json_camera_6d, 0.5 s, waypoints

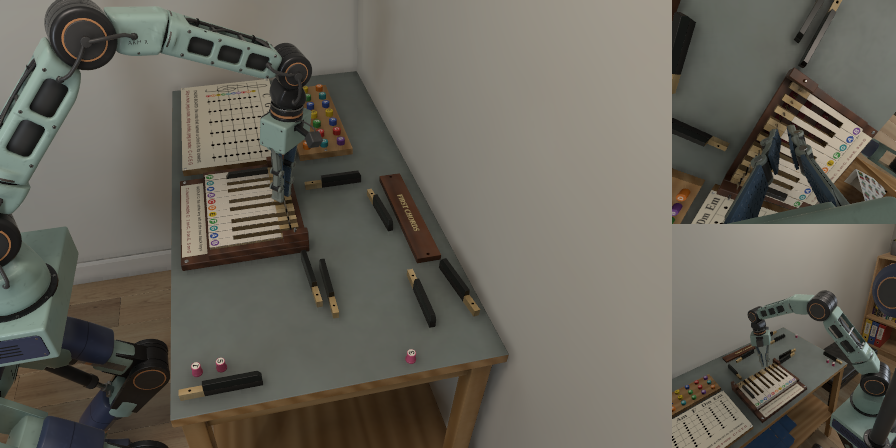R -116 -74 1211, -11 76 64, -50 51 -70, 15. Base. Camera 839, -1 -75 -66
{"arm": {"position": [-0.116, -0.074, 1.211], "rotation": [0.859, 0.396, -0.325, -0.499, 0.509, -0.701], "gripper": 0.015}, "base": [0.000, 0.000, 0.000]}

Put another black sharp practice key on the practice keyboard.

{"arm": {"position": [-0.062, 0.015, 1.119], "rotation": [0.388, 0.604, -0.696, -0.921, 0.246, -0.301], "gripper": 0.015}, "base": [0.000, 0.000, 0.000]}
